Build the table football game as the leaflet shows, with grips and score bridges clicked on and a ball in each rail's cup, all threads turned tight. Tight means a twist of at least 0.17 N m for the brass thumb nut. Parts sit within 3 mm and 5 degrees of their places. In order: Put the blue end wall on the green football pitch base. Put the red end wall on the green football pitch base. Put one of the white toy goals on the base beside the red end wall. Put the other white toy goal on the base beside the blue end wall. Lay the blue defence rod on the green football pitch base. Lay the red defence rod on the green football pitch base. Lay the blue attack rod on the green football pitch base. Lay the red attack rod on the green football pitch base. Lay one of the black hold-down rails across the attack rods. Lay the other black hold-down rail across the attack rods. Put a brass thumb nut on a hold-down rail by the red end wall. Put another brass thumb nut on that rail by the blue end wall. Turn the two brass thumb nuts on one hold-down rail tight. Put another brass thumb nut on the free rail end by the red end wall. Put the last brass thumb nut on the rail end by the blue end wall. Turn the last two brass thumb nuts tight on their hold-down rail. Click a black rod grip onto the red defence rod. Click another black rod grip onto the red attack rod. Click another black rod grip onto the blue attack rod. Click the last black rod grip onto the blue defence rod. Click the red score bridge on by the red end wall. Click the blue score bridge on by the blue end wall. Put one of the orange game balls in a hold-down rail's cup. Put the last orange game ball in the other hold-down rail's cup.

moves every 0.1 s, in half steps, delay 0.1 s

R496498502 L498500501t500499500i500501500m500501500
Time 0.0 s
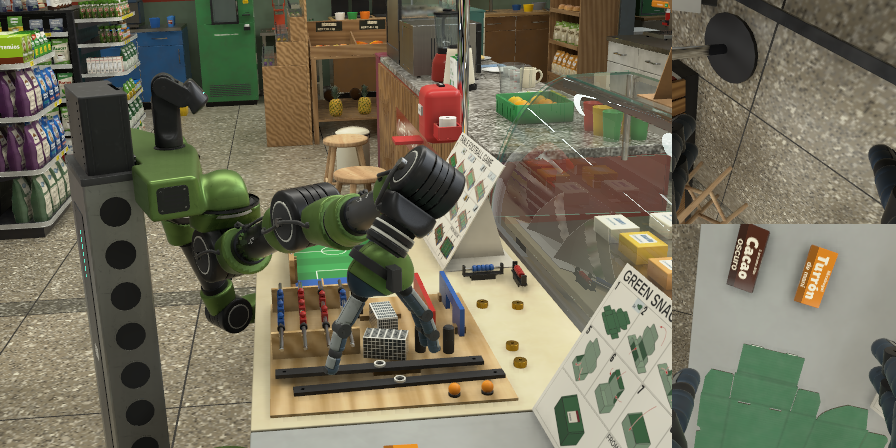C518 R512622500500600500591500542126t500425646i512574647m488574647e484597576 L486779841534588534417545466126t500575645i512426647m488426647e417725771

L494508487498502501500t500491500i500509500m500509500
L487524464497504503500t500488500i500512500m500512500
L474542435494508507500t500489500i500511500m500511500
L461556414493510509500t500489500i500511500m500511500
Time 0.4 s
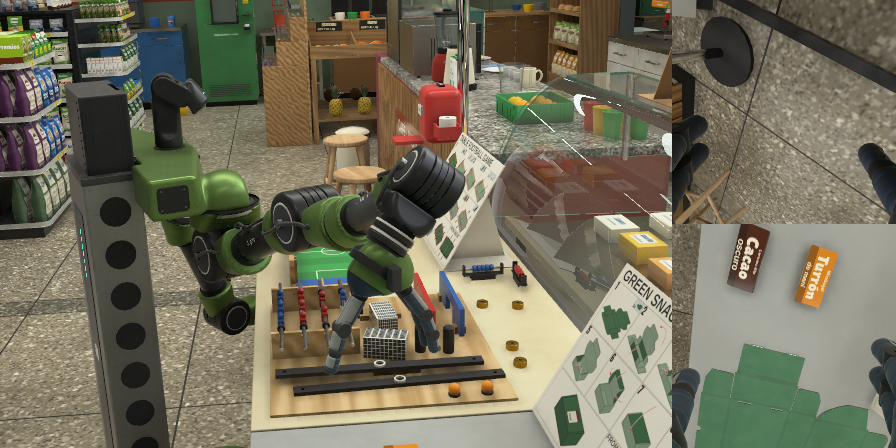C518 R511622500500600500591500542126t500425646i512574647m488574647e485598576 L484782837533589532416543467111t500565646i512436647m488436647e416725770

Re499494503 L444566400491510510500t500489500i500511500m500511500
L428572394490510511500t500489500i500511500m500511500
L412572397488508514500t500489500i500511500m500511500
L399570402488506514500t500489500i500511500m500511500
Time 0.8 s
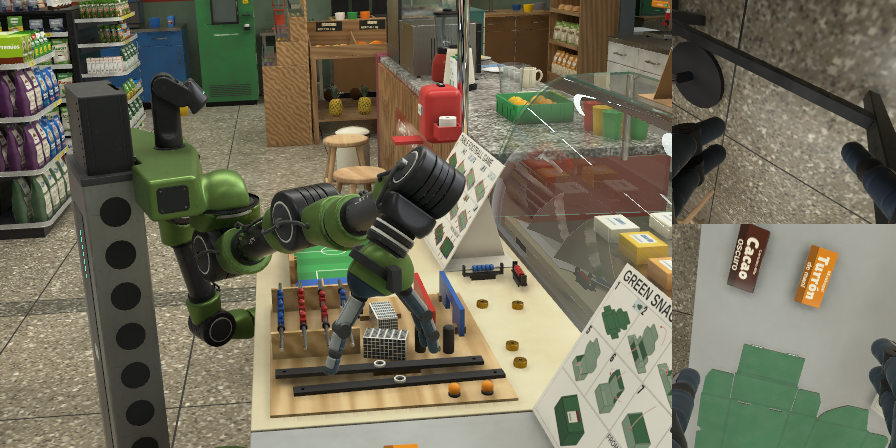C518 R511622500500600500591500542126t500425646i512574647m488574647e485597576 L474794819529592526412536470085t500552646i512449647m488449647e407729760

L385564415489500516500t500489500i500511500m500511500
L374558426489496516500t500489500i500511500m500511500
L364550441488486514500t500489500i500512500m500512500
L355544456488478512500t500488500i500512500m500512500
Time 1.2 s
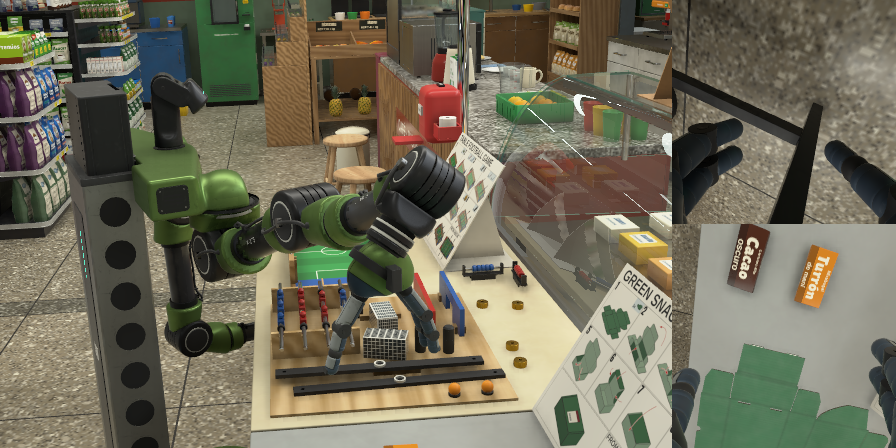C518 R511622500500600500591500542126t500425646i512574647m488574647e485597576 L454805804520596519409526468059t500539646i512462647m488462647e393730749

L348534481490464511500t500496499i500503499m500503499
L347524505491450508500t500487497i500510498m500510498
L352512536493438505500t500496499i500503499m500503499
L359502561498430501500t500487497i500510498m500510498
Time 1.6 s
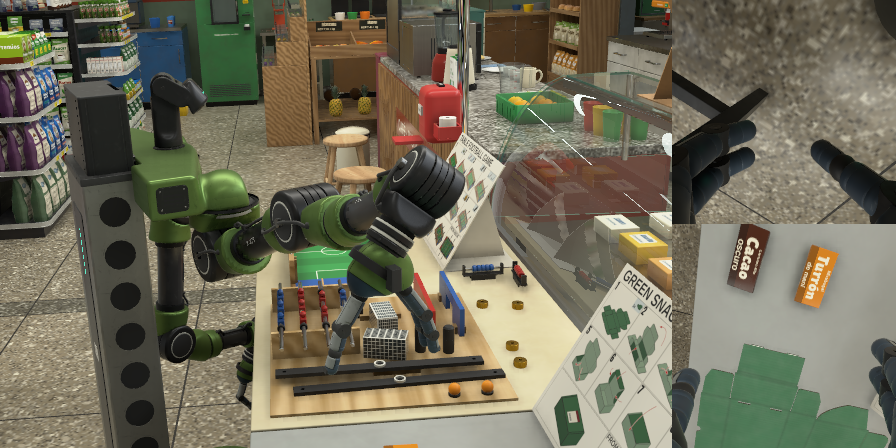C518 R511622500500600500591500542126t500425646i512574647m488574647e485597576 L427811801511598516418518446036t500526644i512473646m488473646e383729738

L367492586504428500500t500502501i500499501m500499501
L374484598508430499500t500494499i500505500m500505500
L380474606511436500500t500506502i500497501m500497501
L380468606513444499500i500498501m500498501
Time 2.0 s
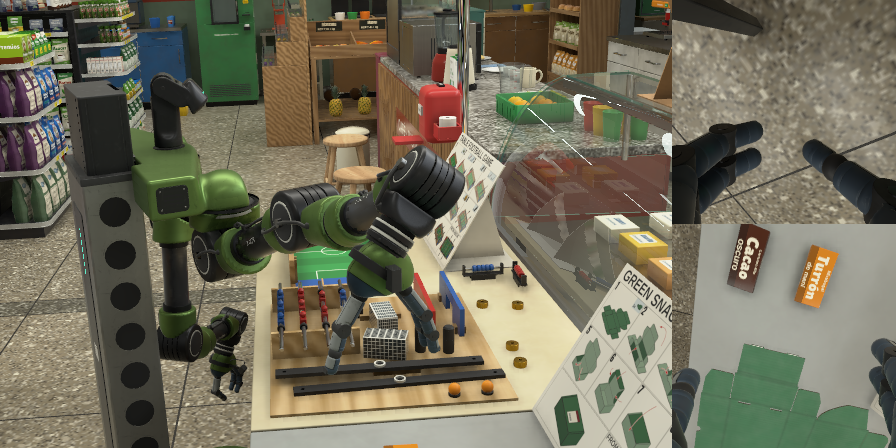C518 R511622500500600500591500542126t500425646i512574647m488574647e485597576 L403810815504598521448520417028t500522644i512477646m488477646e389729736

L381462608515450500500
L382456605518456501500
L386450604518460501500
L391444600519466503500
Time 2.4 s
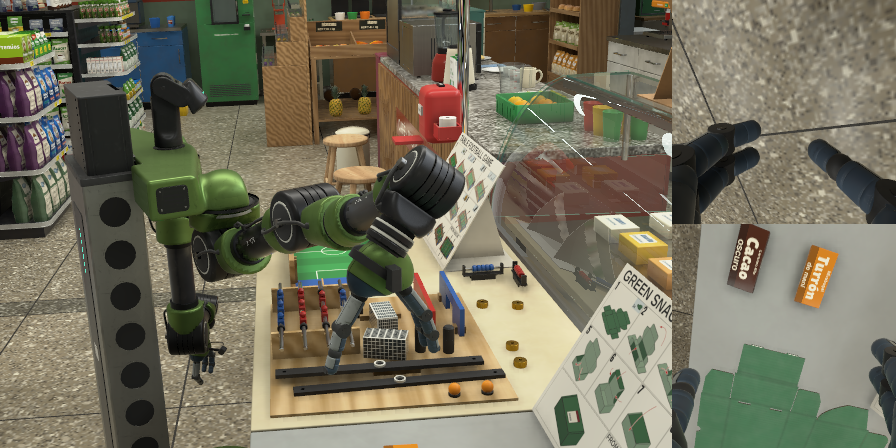C518 R511622500500600500591500542126t500425646i512574647m488574647e485597576 L382803833497595530476529407036t500527646i512474647m488474647e393730747

L404444591517474504500
L419446581515480504500
L439454566512486503500
L455462552512490502500
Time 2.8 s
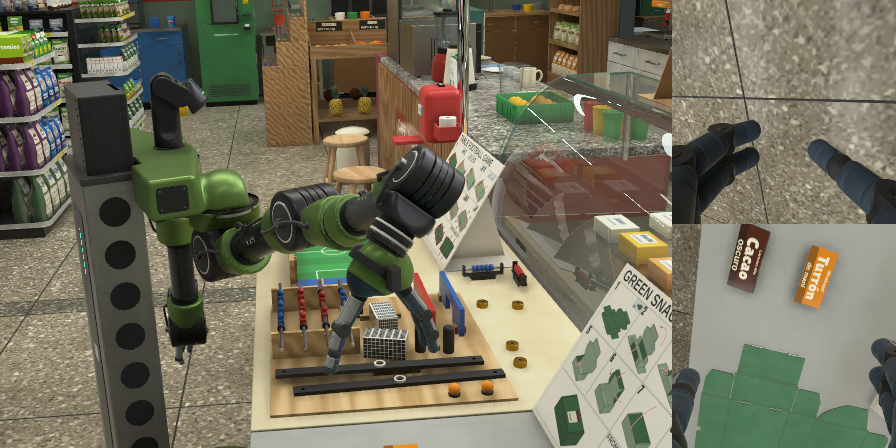C518 R511622500500600500591500542126t500425646i512574647m488574647e485598576 L365793849491592538490537408036t500527646i512474647m488474647e391730759

L472474536
hold
hold
hold
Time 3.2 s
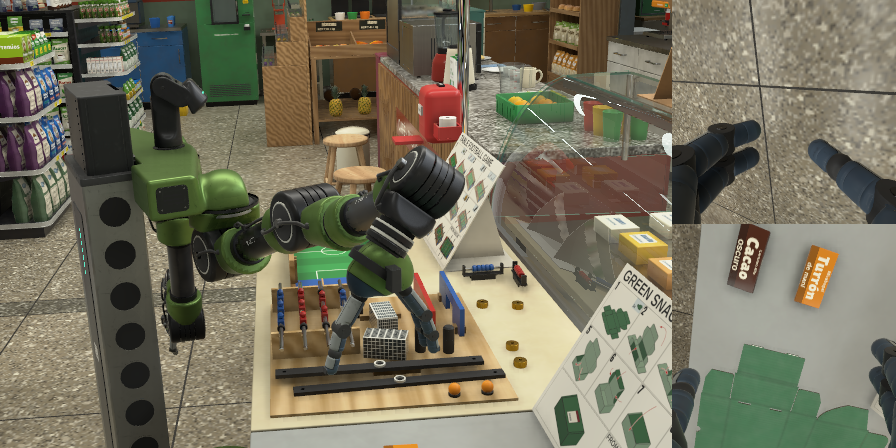C518 R511622500500600500591500542126t500425646i512574647m488574647e485598576 L360789855489590542493541409036t500527646i512474647m488474647e389729764

hold
R498494501e496496502 L500496500
R498488501e496490502 L498490501
R499478503e498480501 L498482501e500482500
R497470503e500472500 L498476501e500474500
R496462502e500464500 L500468500e500466500
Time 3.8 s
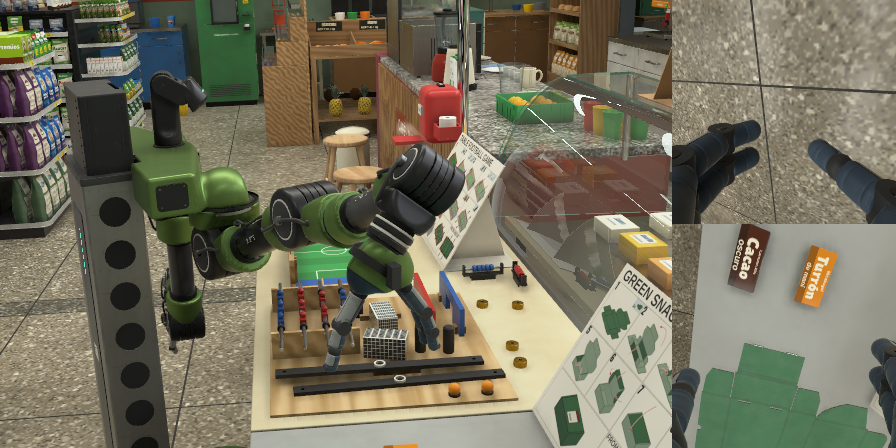C518 R511621500500600500591500542126t500425646i512574647m488574647e485596576 L360787855489590542493541409036t500527646i512474647m488474647e389728764

R498456501e500458500 L500460500e500458500
R498450501e500454500 L500452500e500452500
R498442501e501458497 L498446501e500450500
R498436501e503456497 L499440503e500448500
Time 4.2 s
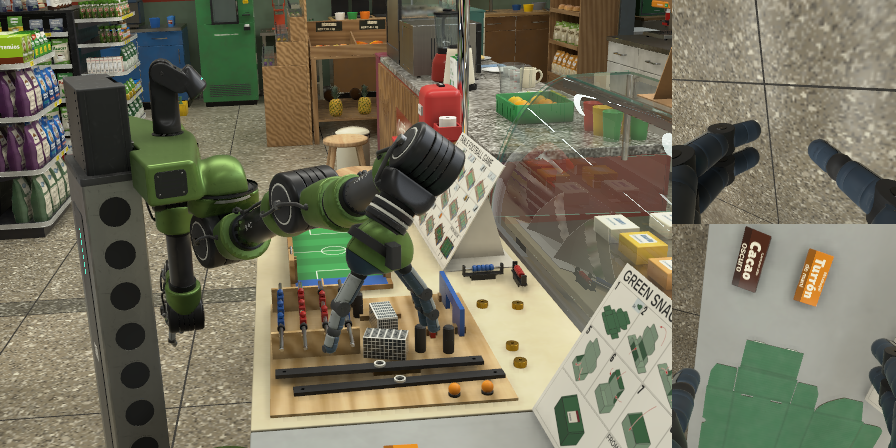C518 R511614500500600500591500542126t500425646i512574647m488574647e485589576 L360780854489590542493541409036t500527646i512474647m488474647e389721764

R498436501e501452497 L499438503e500446500
R498436501e500448500 L498438501e500446500
R498440501e500446500 L500444500e499446498
R498442501e500444500 L500446500e501446497
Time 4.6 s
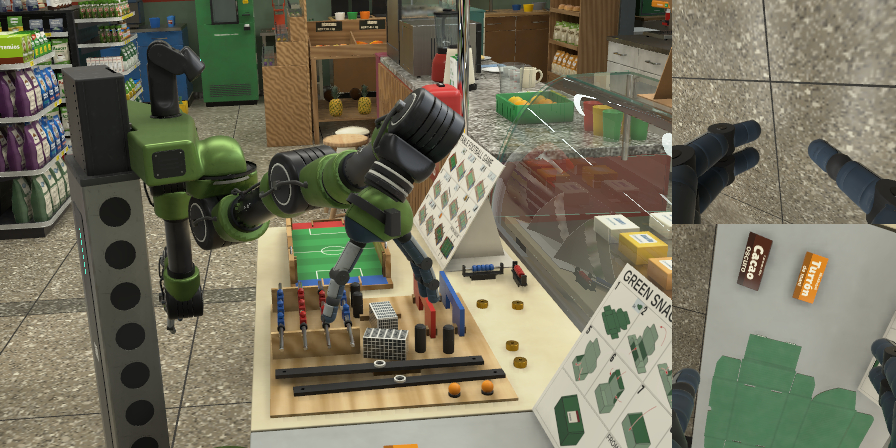C518 R511603500500600499591500542126t500425646i512574647m488574647e485580575 L360769855489590542493541409036t500527646i512474647m488474647e389711764

R498444501e500444500 L500448500e500446500
R498440501e500444500 L498444501e500446500
R498440501e500444500 L498446501e500446500
R498440501e500446500 L498446501e500446500
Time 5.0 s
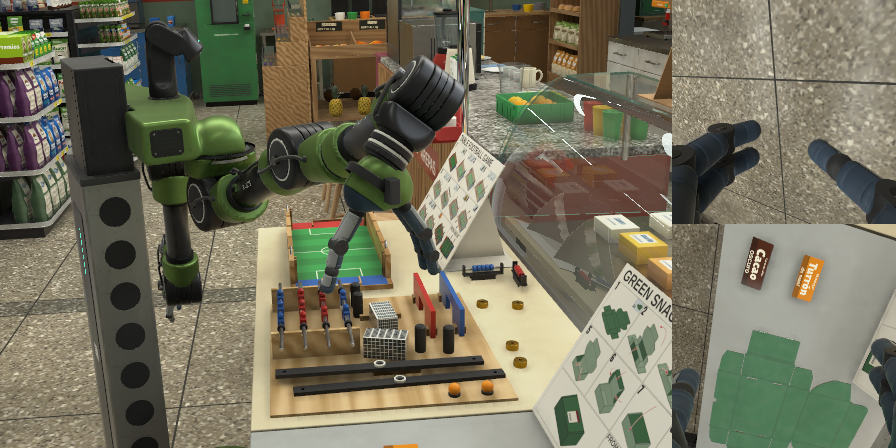C518 R511593500500600499591500542126t500425646i512574647m488574647e485570575 L360759854489590542493541409036t500527646i512474647m488474647e389701764

R498442501e500446500 L498446501e500446500
R497442499e500446500 L498444501e500446500
R497444499e500446500 L498448501e500446500
R497444499e500444500 L498448501e500446500
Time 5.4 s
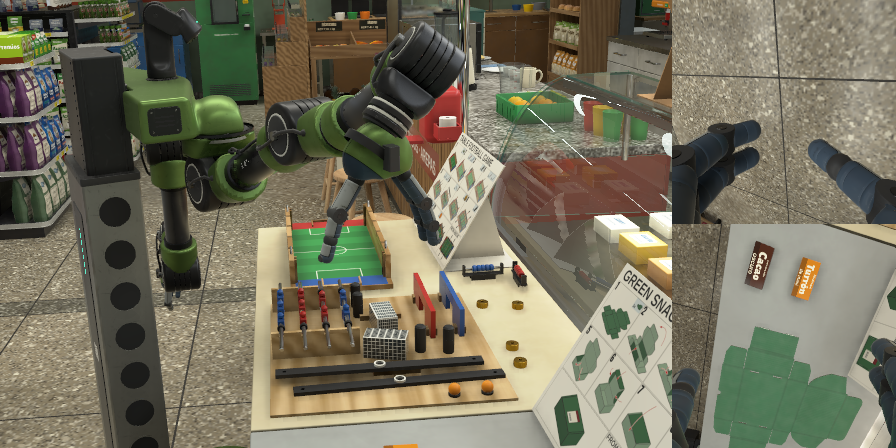C518 R511582500500600499591500542126t500425646i512574647m488574647e485560575 L360748855489590542493541409036t500527646i512474647m488474647e389691764

R498442501e500444500 L498446501e500446500
R498440501e500444500 L499444503e500446500
R498440501e500444500 L499444503e500446500
R498440501e500444500 L501444502e500446500
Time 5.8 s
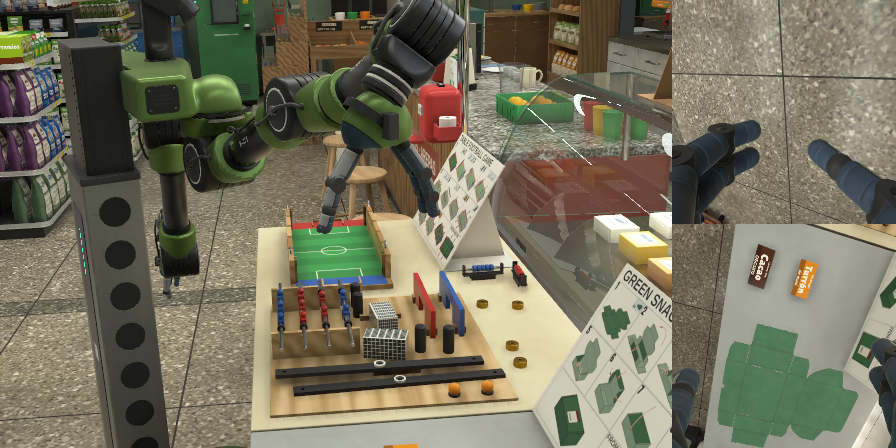C518 R511572500500600499591500542126t500425646i512574647m488574647e485550575 L360739855489590542493541409036t500527646i512474647m488474647e389681764

R498444501e500444500 L500448500e501446497
R498444501e500446500 L498448501e501446497
R498444501e500446500 L498448501e499446498
R498440501e500444500 L498444501e500446500
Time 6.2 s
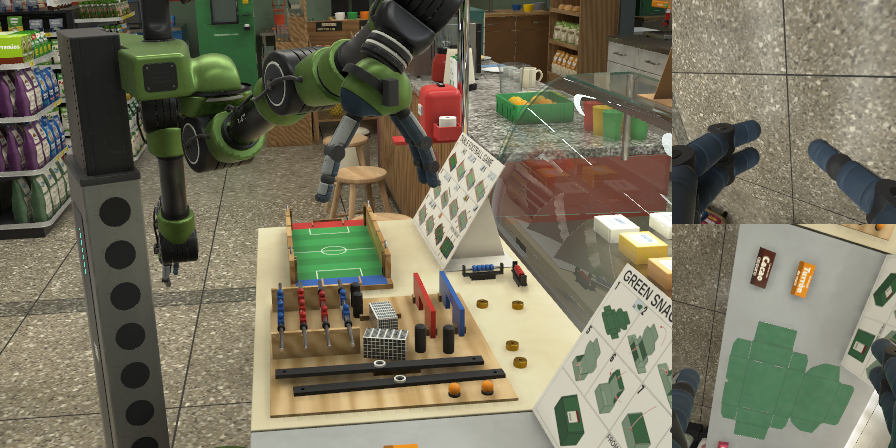C518 R511563500500600499591500542126t500425646i512574647m488574647e485540575 L360729855489590542493541409036t500527646i512474647m488474647e389671764

R498440501e498444501 L498444501e500446500
R498442501e500444500 L498446501e500446500
R498442501e500444500 L498448501e500446500
R496442502e500444500 L498446501e500446500
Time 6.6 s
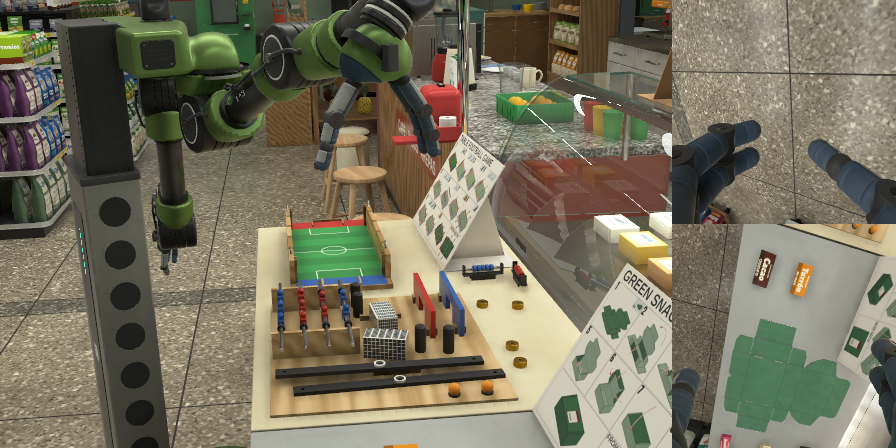C518 R511553500500600499591500542126t500425646i512574647m488574647e485530575 L360719855489590542493541409036t500527646i512474647m488474647e389661764

R496442502e500444500 L498446501e500446500
R496440502e500446500 L498444501e500446500
R498442501e500446500 L498446501e500446500
R498440501e500446500 L498446501e500446500
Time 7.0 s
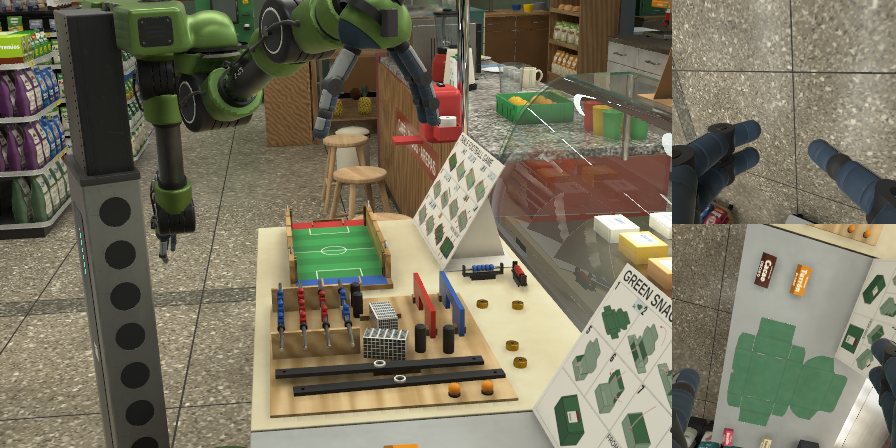C518 R511543500500600500591500542126t500425646i512574647m488574647e485520575 L360709855489590542493541409036t500527646i512474647m488474647e389651764

R498442501e500444500 L498446501e500446500
R498444501e500444500 L499448503e500446500
R498448501e498444501 L499452503e500446500
R496456502e497436503 L499460503e500448500
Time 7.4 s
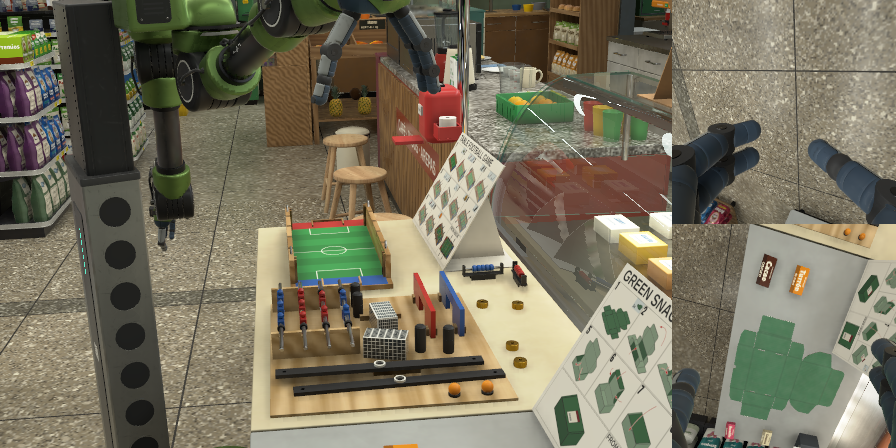C518 R512533500500600499591500542126t500425646i512574647m488574647e485510575 L360699854489590542493541409036t500527646i512474647m488474647e389641764

R496464502e497448503 L498468501e501458497
R496472502e497464503 L498476501e501472497
R496480502e500482500 L498484501e501482497
R496486502 L498490501
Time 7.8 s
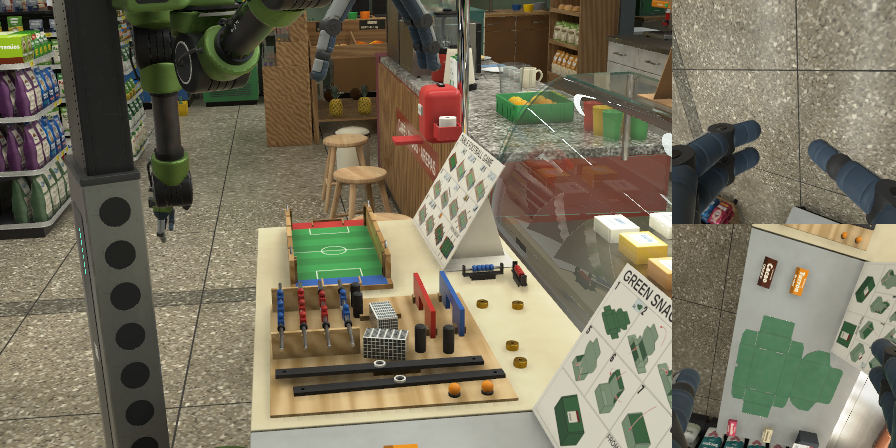C518 R511526500500600500591500542126t500425646i512574647m488574647e485501576 L360692855489590542493541409036t500527646i512474647m488474647e389633764

hold
hold
hold
hold
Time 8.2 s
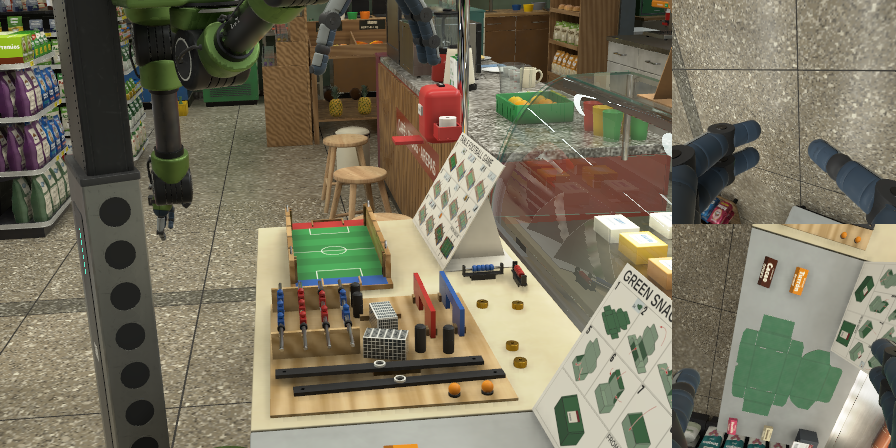C518 R511525500500600500591500542126t500425646i512574647m488574647e485500576 L360691855489590542493541409036t500527646i512474647m488474647e389632764

B500499497
B501494485
B502488468
B502482453
R501506491 B502478442
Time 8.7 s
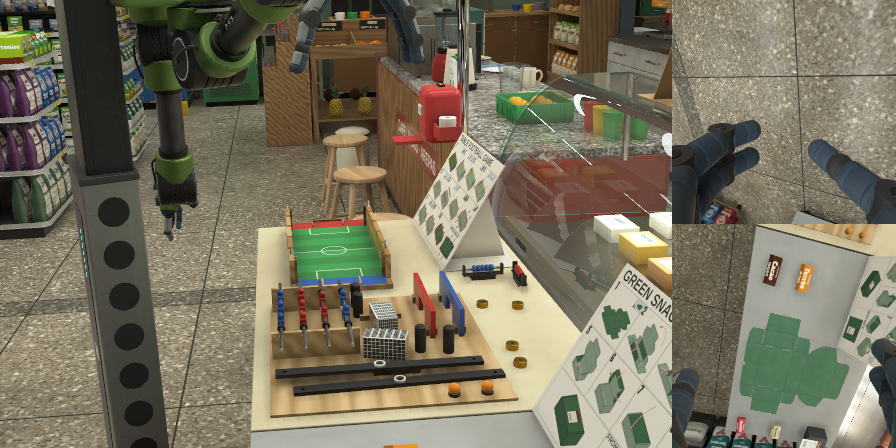C518 R503524494500600499593500538126t500425646i512574647m488574647e481500570 L369692855491590542488541409036t500527646i512474647m488474647e394632762

B503475435
B503475435
B502478441
B501482451
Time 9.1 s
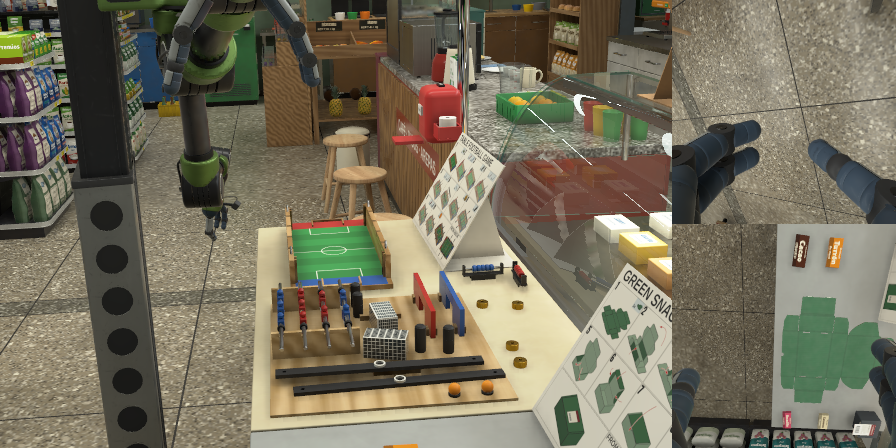C518 R470525467500600500598500520126t500425646i512574647m488574647e462500547 L406691847499590543472541413036t500527646i512474647m488474647e412632753

B501487464
B501494482
hold
L500504504500500500500
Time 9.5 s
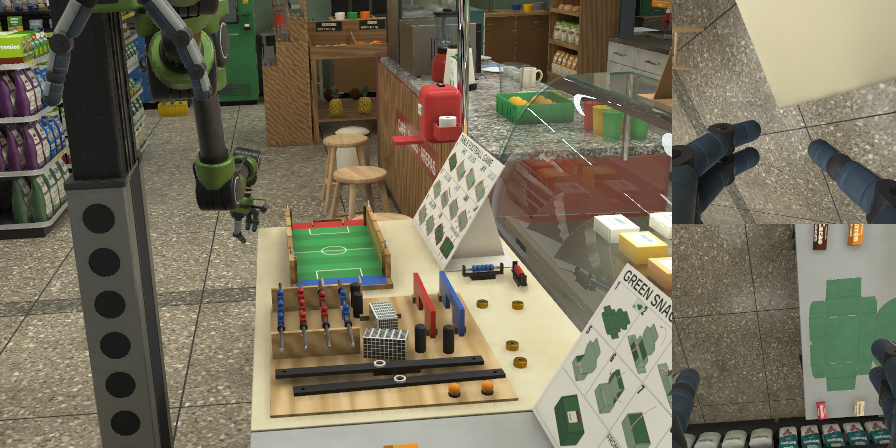C518 R448525455500600500600500509126t500425646i512574647m488574647e448500536 L425691840504590543462541417036t500527646i512474647m488474647e422632746

hold
hold
hold
L499498498
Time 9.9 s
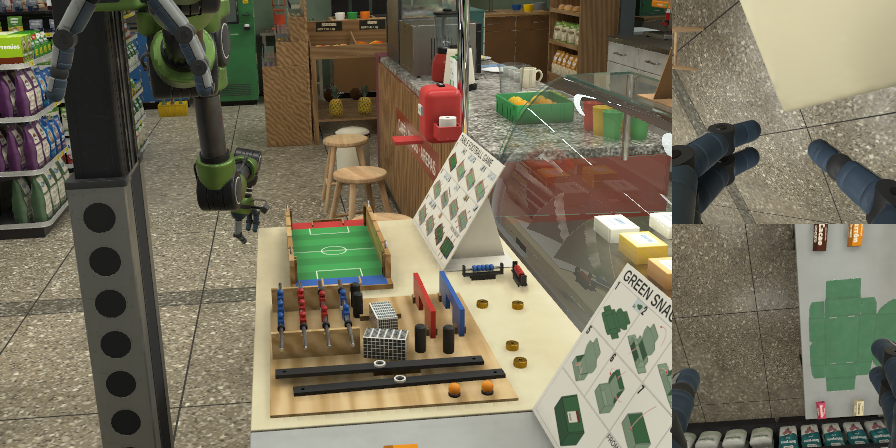C518 R448525457500600500600500509126t500425646i512574647m488574647e448500536 L425692841503590543462541417036t500527646i512474647m488474647e422632746

hold
hold
hold
hold
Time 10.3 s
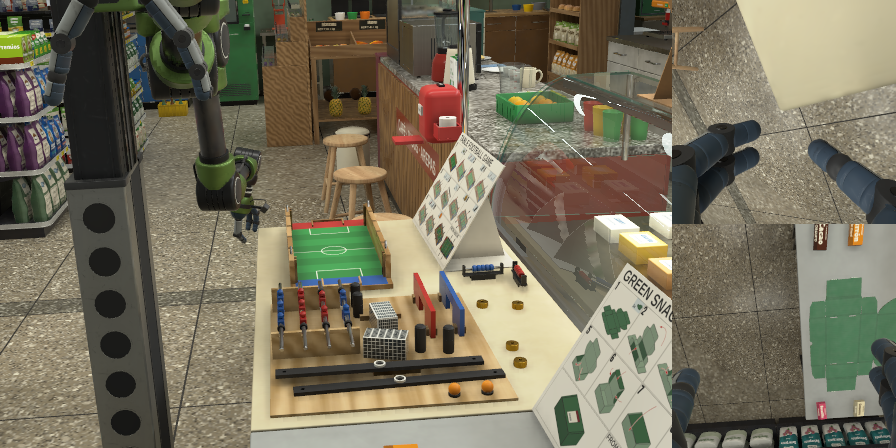C518 R448525456500600500600500509126t500425646i512574647m488574647e448500536 L425691841504590543462541417036t500527646i512474647m488474647e422632746

hold
R503502497501492502500t500501500i500499500m500499500e505518496 L503486492500512500500t500498500i500502500m500502500
R507504491499482503500t500510500i500490500m500490500e512544482 L508472483501526502500t500497499i500503499m500503499
R515510485498466505500t500512500i500488500m500488500e519588472 L512456473503542501500t500488497i500509498m500509498
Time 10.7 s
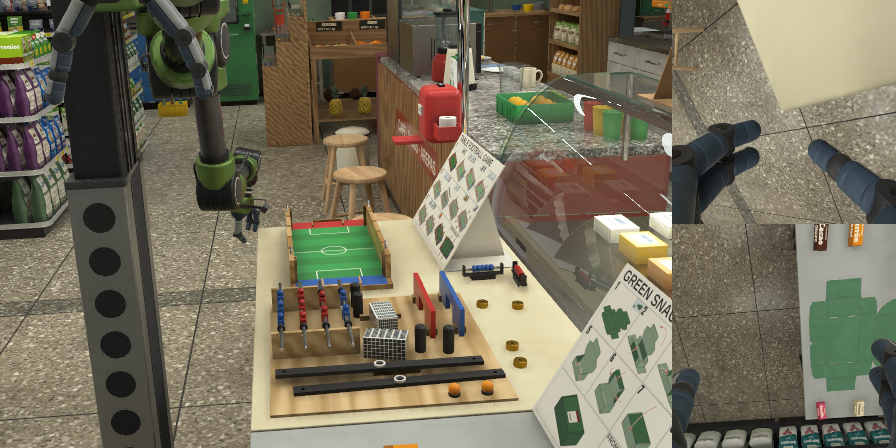C518 R448525456500600500599500510126t500425646i512573647m488573647e449501536 L425691840504590543461541418035t500527646i512474647m488474647e422632745

R517514479497454508500t500511499i500489499m500489499e521602473 L515444469503552503500t500498500i500502500m500502500
R523522477495442509500t500510499i500490499m500490499 L520436461503560503500t500490497i500508498m500508498
R526528480491432508500t500511500i500489500m500489500 L526430454503568503500t500500501i500501500m500501500
R532538488488426507500t500512500i500488500m500488500 L531428445503574501500t500492497i500507498m500507498
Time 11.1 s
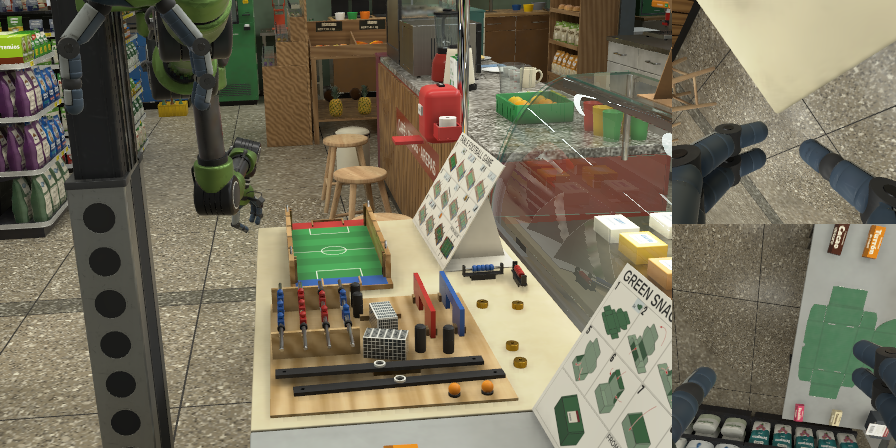C518 R452528452496600498593505535102t500440645i512559647m488559647e452517531 L429681835516589542438542434022t500520644i512480646m488480646e421633738

R538550508486422504500t500512500i500488500m500488500 L538428438503578501500t500505502i500497501m500497501
R545564524485420500500t500512500i500488500m500488500 L547432432503582503500
R555580546484420494500t500512500i500488500m500488500 L554436424503586503500
R563596566486422488500t500512500i500488500m500488500 L563438414503590503500i500498501m500498501
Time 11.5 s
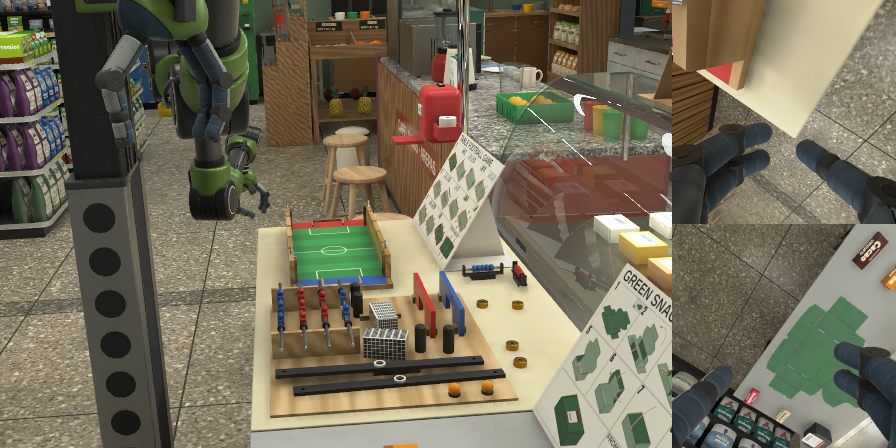C518 R459537451497599488567511574073t500454645i512544646m488544646e456544530 L436668824532589532414542470021t500520645i512481646m488481646e420633729

R566604587490430482500t500512500i500488500m500488500 L572442404503594503500
R566606598494440481500i500493500m500493500 L577448395503596503500
R564604603498450481500t500509498i500493499m500493499 L583454390504596505500
R565602605503456481500t500504500i500496500m500496500 L588458386504594505500
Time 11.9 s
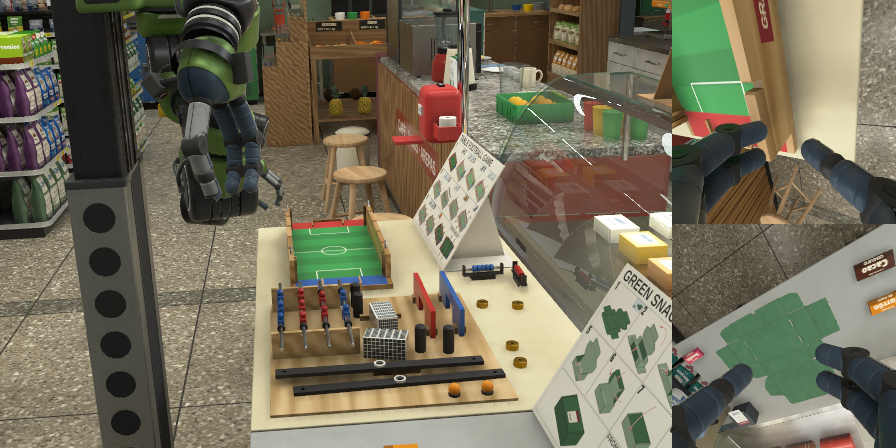C518 R471555465512598482530514594046t500468646i512531647m488531647e456575537 L449657806543590512411539523025t500522645i512479647m488479647e417632720

R566600607505462482500t500508498i500494499m500494499 L593466382504592505500
R566600609508468483500t500499501i500500501m500500501 L596470378505590502500
R566598609511472484500t500504500i500496500m500496500 L597478377505588502500
R567598610512476486500t500498501i500500501m500500501 L599480377507586501500
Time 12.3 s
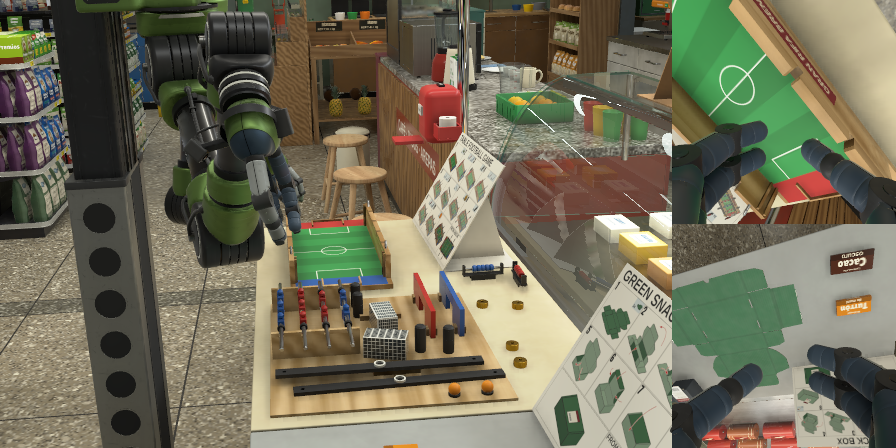C518 R483574483525596487506511599034t500475644i512526646m488526646e455596550 L466651785540591491437534569025t500522645i512479647m488479647e409631715

R568594606512480488500 L599486377507582501500
R568590601511482491500i500501500m500501500 L600490374506580499500
R563580590510484493500 L600494374506576499500
R557570576509488496500 L602496373507574497500
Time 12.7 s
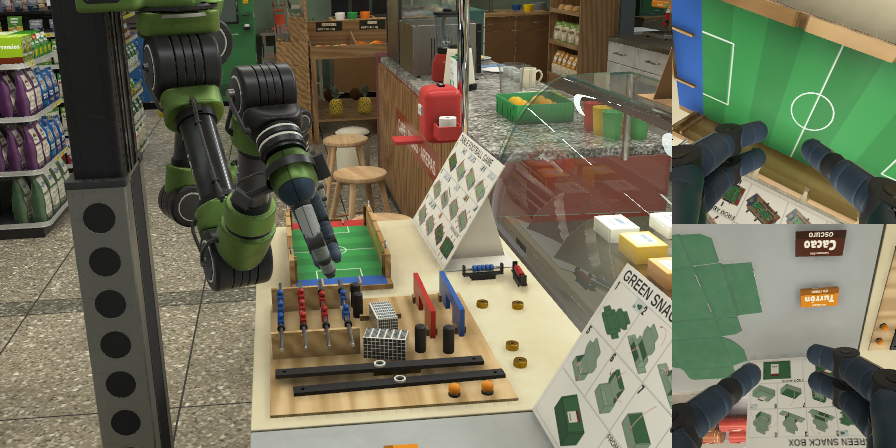C518 R496591503533594497493505600035t500474645i512526647m488526647e456611565 L484648762529593478479529594025t500522645i512479647m488479647e405631722

R546556556508490499500 L599498372507572497500
R535544540506492499500 L601502371507572497500
R518526523504494498500 L601504371507570495500
L601506371508568492500
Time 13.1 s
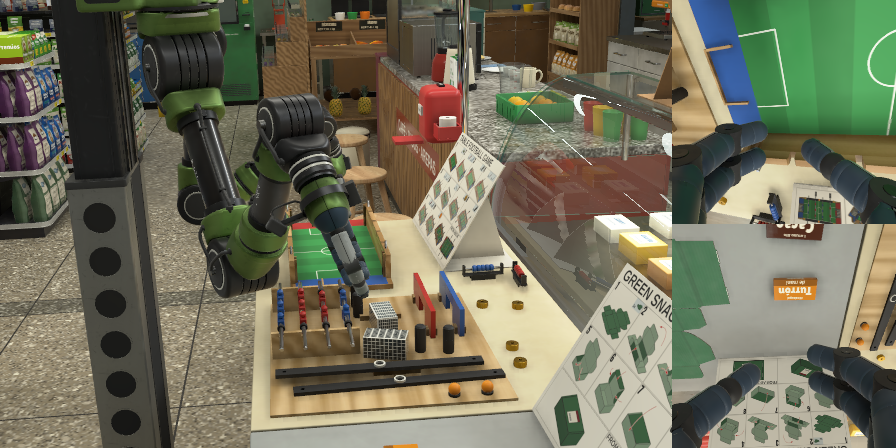C518 R505602514534594504486501599036t500473645i512526647m488526647e456617575 L502647740518595473523523595025t500522645i512479647m488479647e413633729

R500502504 L599508370508566492500
L599510370508564492500
L599512370505562491500
L599514370504560489500
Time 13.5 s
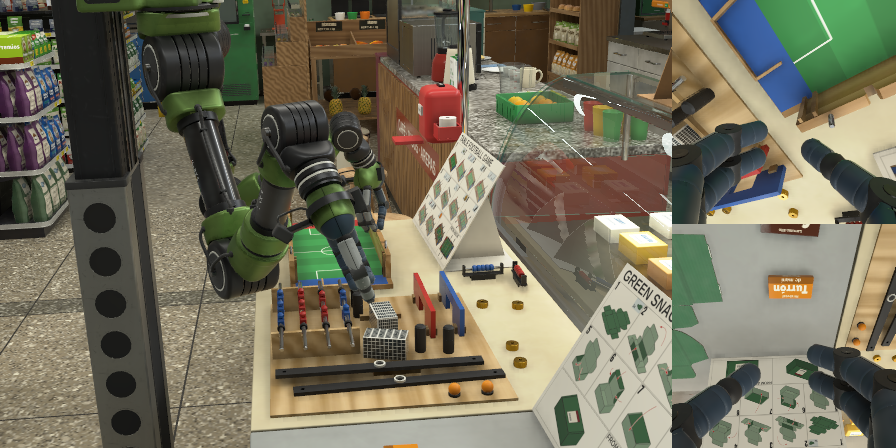C518 R506604515534594505485500599036t500473645i512526647m488526647e456618577 L520649717509596473560516578025t500522645i512479647m488479647e428633729

L599516370503560488500
L596518369503560488500
L593520373503558488500
L588522377502554488500
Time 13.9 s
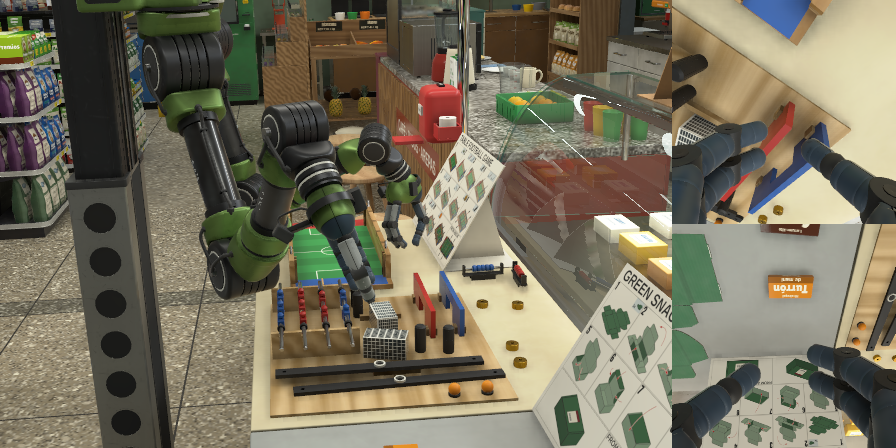C518 R506604515534594505485500599036t500473645i512526647m488526647e456618577 L538652694504597475586509550025t500522645i512479647m488479647e444630723

L579524390499548487500
L566526406497542488500
L548526429498534490500
L533526451497526493500
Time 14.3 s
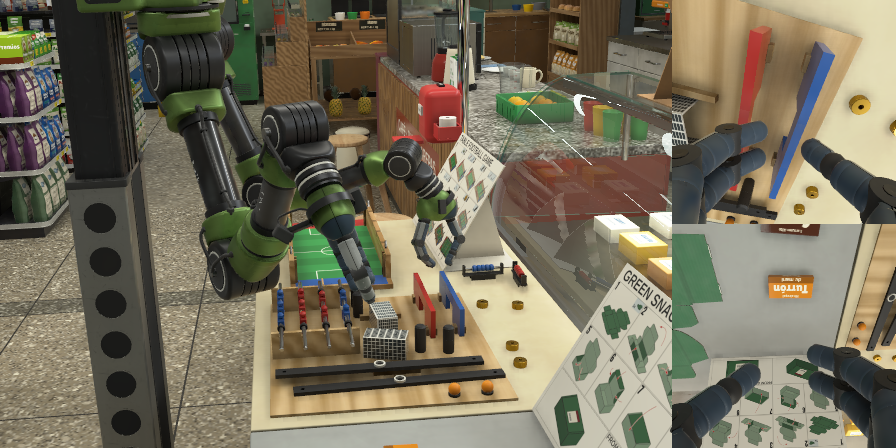C518 R506604515534594505485500599036t500473645i512526647m488526647e456618577 L552656673502597475598503521025t500522645i512479647m488479647e456625715

L520518472498516494500
L510510487
hold
hold
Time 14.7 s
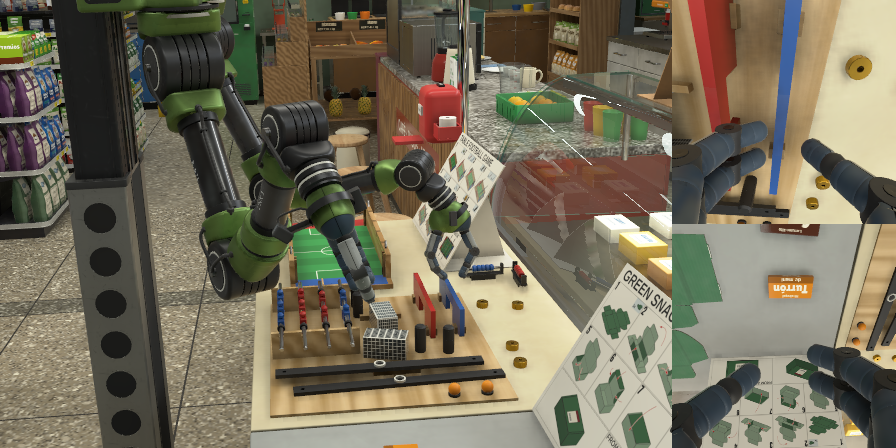C518 R506604515534594505485500599036t500473645i512526647m488526647e456618577 L557660667502597475600500508025t500522645i512479647m488479647e460623713

hold
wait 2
R497496503 L497498503
R495494504
hold
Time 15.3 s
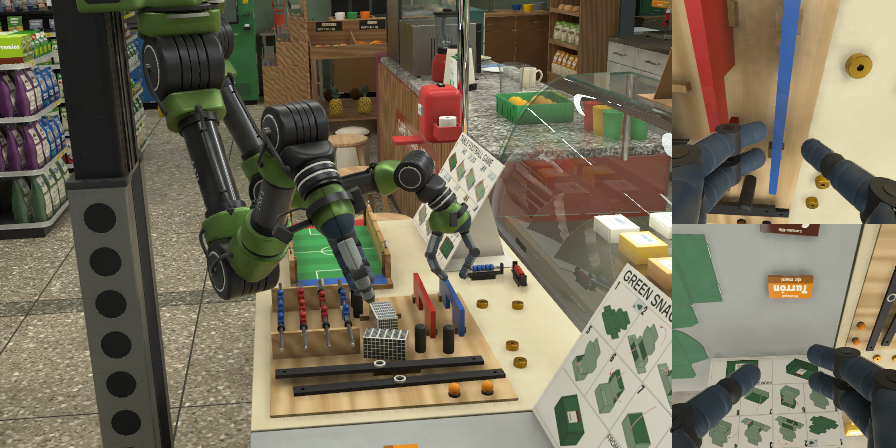C518 R506604515534594505485500599036t500473645i512526647m488526647e456618577 L557660667503597474600500509025t500522645i512479647m488479647e460623713

L497498503
hold
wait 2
L495510498
L492524492501502502500
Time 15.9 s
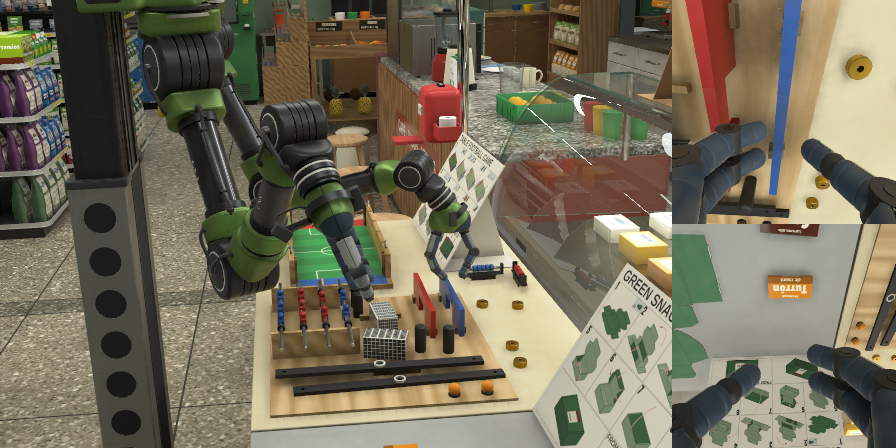C518 R506604516534594505485500599036t500473645i512526647m488526647e456618577 L557660667503597474600500509025t500522645i512479647m488479647e460623713

L492538491
L494542492t500496500i500504500m500504500
L496540495i500505500m500505500
L497530499t500495500i500505500m500505500
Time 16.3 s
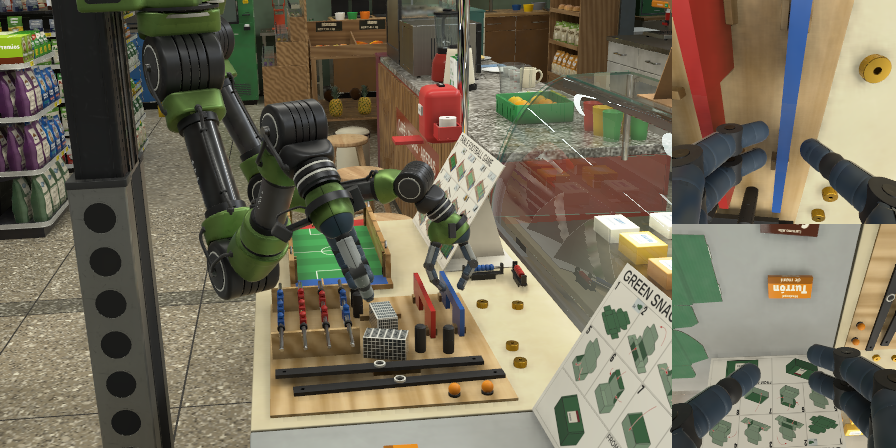C518 R506604516534594505485500599036t500473645i512526647m488526647e456618577 L556667665501597475600501508022t500520645i512481647m488481647e459623713

L498516501t500495500i500505500m500505500
L498506501t500496500i500505500m500505500
Lt500495500i500505500m500505500
Lt500495500i500505500m500505500
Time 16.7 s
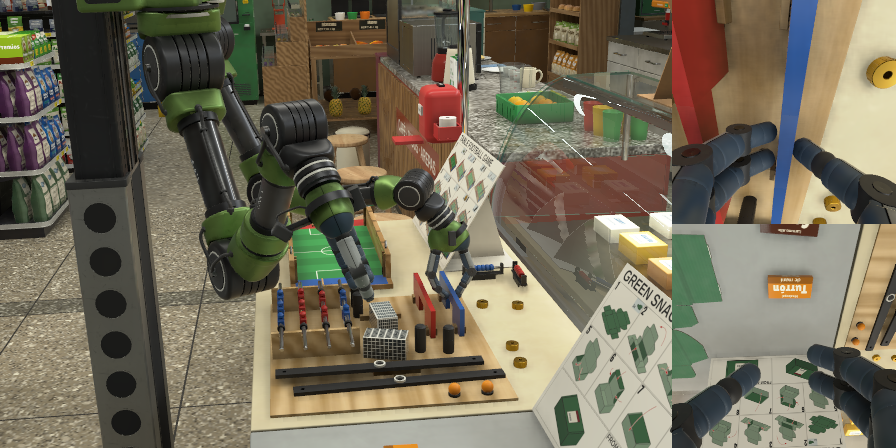C518 R506604516534594505485500599036t500473645i512526647m488526647e456618577 L556670665501597475600501508010t500515645i512487647m488487647e459623713

Lt500495500i500505500m500505500
Lt500497499i500503499m500503499
Lt500491495i500507496m500507496
Lt500484492i500512494m500512494
R498492501e500492500 L498492501t500483491i500513494m500513494e502492499
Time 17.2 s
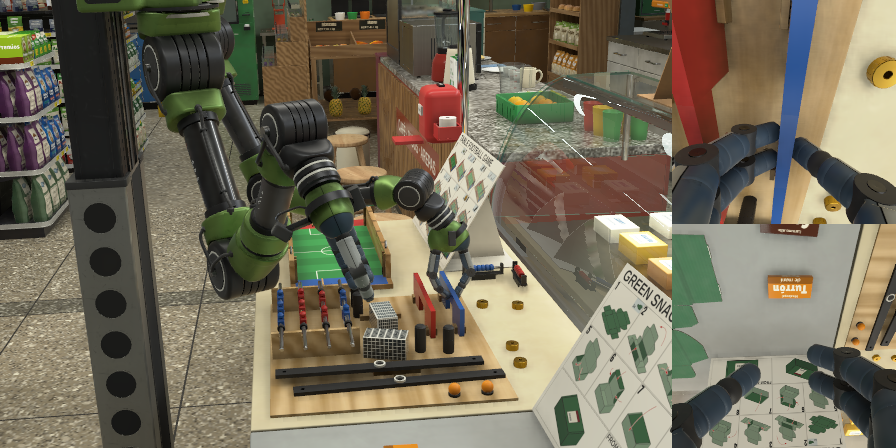C518 R506604516534594505485500599036t500473645i512526647m488526647e456618577 L556670665501597475600500508006t500512645i512489647m488489647e459623713

R496480502e500480500 L499478503i500513494m500514494e502480499
R496464502e500466500 L499462503e502464499
R497450503e502454499 L499450503e502454499
R497436503e506446493 L498438501e504448498
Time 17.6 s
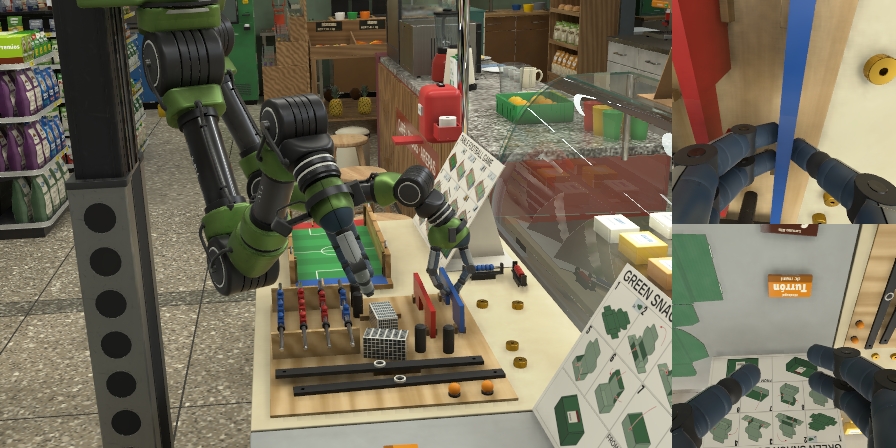C518 R506601515534594505485500599036t500473645i512526647m488526647e456615577 L556667665501597475600501508004t500511644i512490646m488489646e459620713

R497436503e506444493 L498436501e504448498
R498442501e505446496 L498440501e502448499
R498448501e502448499 L498446501e502448499
R498448501e500450500 L498448501e502448499
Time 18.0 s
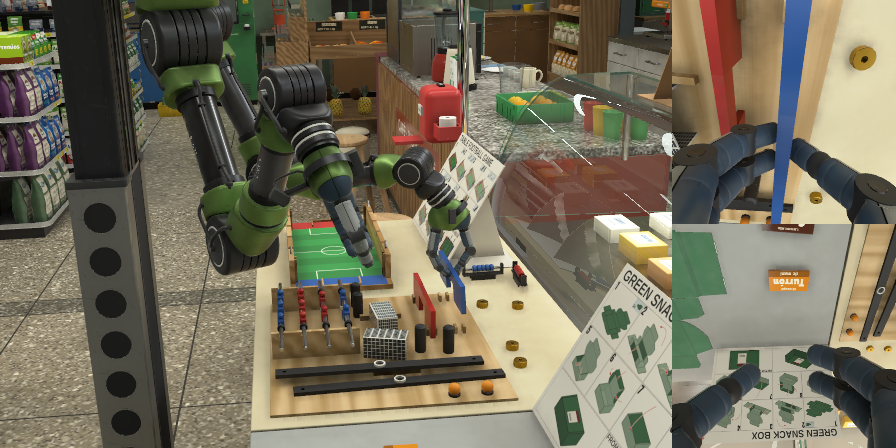C518 R506590516534594505485500599036t500473645i512526647m488526647e457606576 L556657665502597475600500508004t500511644i512489646m488489646e459611713

R497448503e500450500 L497448503e502448499
R497448503e501450502 L497450503e502448499
R497446503e502448499 L497448503e502448499
R496448502e500450500 L498450501e502448499
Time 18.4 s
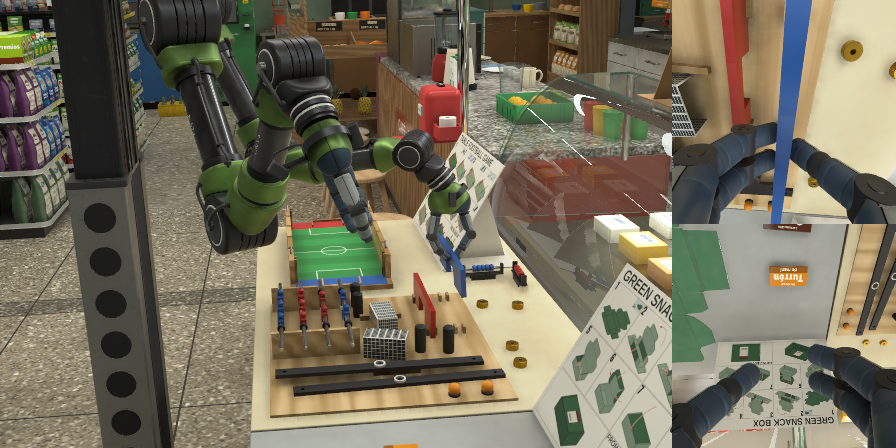C518 R506581516534594505485500599036t500473645i512526647m488526647e457597576 L556648665502597475600500508004t500511644i512489646m488489646e459602713

R496448502e502450499 L498448501e502448499
R496450502e500450500 L498448501e502448499
R498450501e501450502 L499448503e502448499
R497456503e498452505 L497456503e502448499
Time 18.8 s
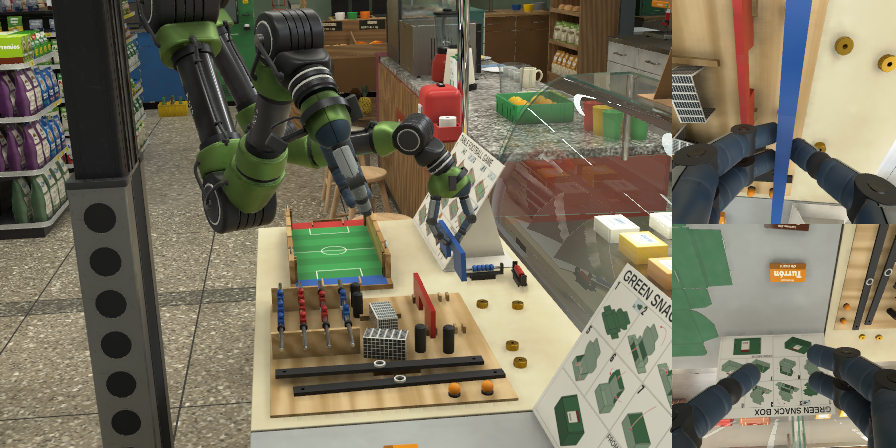C518 R506572516534594505485500599036t500473645i512526647m488526647e456588576 L556639665502597475600500508004t500511644i512489646m488489646e459593713

R497468503e497462508 L497468503e502458499
hold
hold
hold
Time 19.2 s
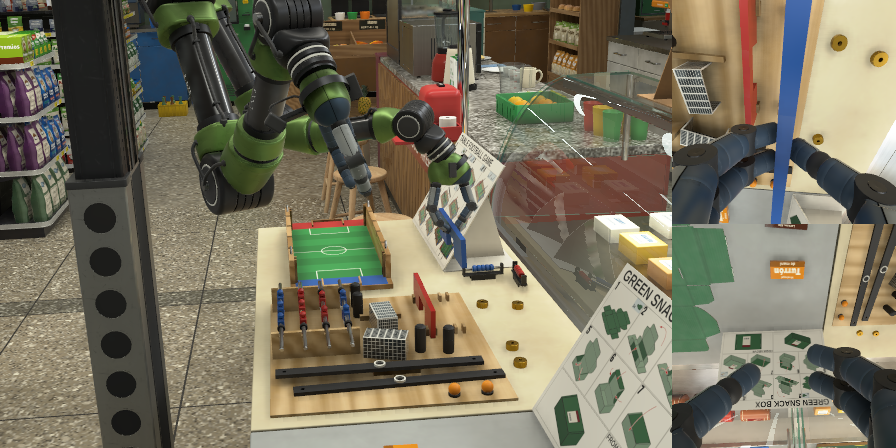C518 R506566516534594505485500599036t500473645i512526647m488526647e456581577 L556633665502597475600500508004t500511644i512489646m488489646e459586713

hold
L498496501
hold
L493498505t500485493i500514494
